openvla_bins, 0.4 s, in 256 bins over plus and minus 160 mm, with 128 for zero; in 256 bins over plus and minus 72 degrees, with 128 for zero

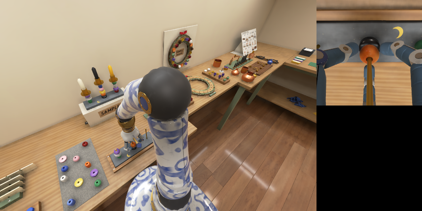R -141 213 683, -1 72 69, -99 8 -9, 36, tips 0 -26 146, 22 13 146, -23 13 146. Base. Camera 682, 0 -72 -69

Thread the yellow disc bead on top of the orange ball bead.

128 96 98 128 128 128 67 128 127 128 128 128 128 128 128 128 128 128 128
